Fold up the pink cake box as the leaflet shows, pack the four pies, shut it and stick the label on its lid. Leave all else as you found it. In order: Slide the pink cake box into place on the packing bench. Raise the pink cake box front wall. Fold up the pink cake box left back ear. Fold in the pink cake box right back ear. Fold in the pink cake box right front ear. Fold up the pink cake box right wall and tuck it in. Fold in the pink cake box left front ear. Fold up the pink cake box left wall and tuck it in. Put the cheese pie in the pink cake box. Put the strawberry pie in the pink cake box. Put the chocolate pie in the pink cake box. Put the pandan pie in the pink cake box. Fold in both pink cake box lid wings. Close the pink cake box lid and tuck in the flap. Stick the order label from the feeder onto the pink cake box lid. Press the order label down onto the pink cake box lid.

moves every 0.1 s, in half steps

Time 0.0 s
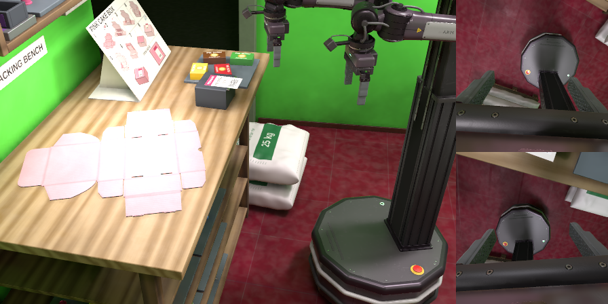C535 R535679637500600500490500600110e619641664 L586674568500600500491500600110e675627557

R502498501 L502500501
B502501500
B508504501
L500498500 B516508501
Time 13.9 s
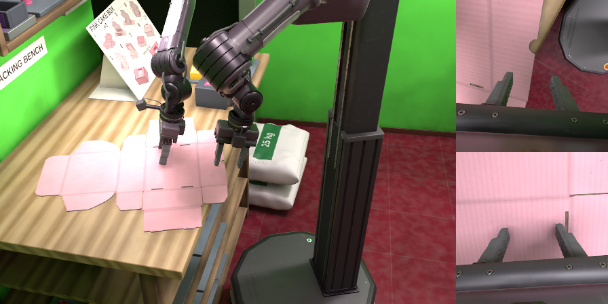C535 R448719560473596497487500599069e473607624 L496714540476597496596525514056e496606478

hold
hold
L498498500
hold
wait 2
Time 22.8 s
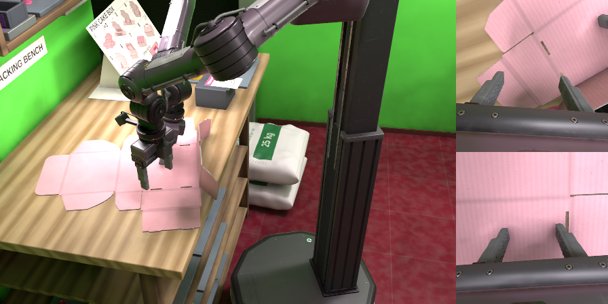C535 R448719560473596497487500599069e473607624 L450701510499600507554495584089e498593463

L463520499500464500500
L463522501500464500500
L461522502500464500500
L463522499500464500500
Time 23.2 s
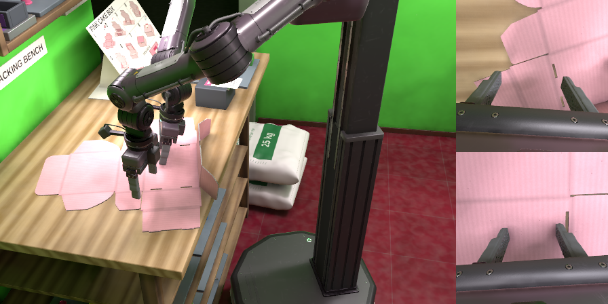C535 R448719560473596497487500599069e473607624 L442707510497600506528495596090e495598470

L461522500500464500500
L463524501500466500500
L461522502500466500500
L467522500498466500500
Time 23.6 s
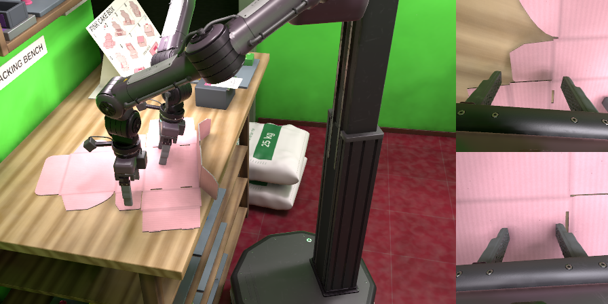C535 R448719560473596497487500599069e473607624 L433712510496600506501494600090e493602480

L480512501498480500500
L494502500500494500500
hold
L502500500
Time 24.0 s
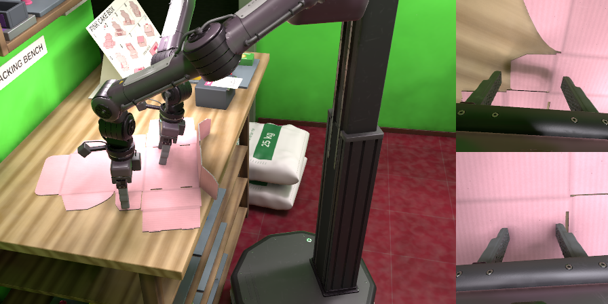C535 R448719560473596497487500599069e473607624 L430713510496600505491495599090e492604484

L502502501
L499516504
L498530507
L500528506
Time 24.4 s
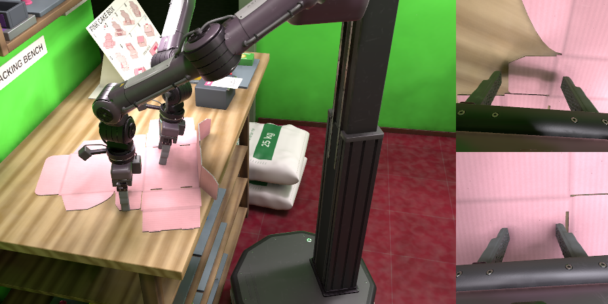C535 R448719560473596497487500599069e473607624 L430717511496600505492495599090e491605488

L499516504
L500508508
L501502512
L501502518
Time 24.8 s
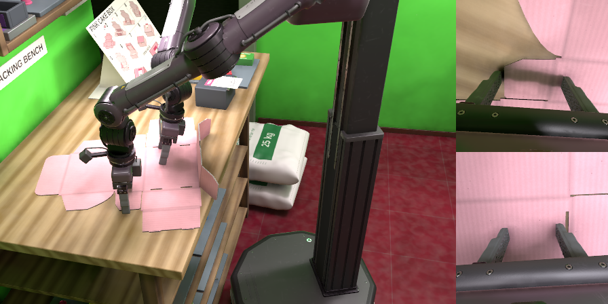C535 R448719560473596497487500599069e473607624 L430719512496600504492495600090e491607493

L501500518
L500492516
L501482514
L500472516e495482481
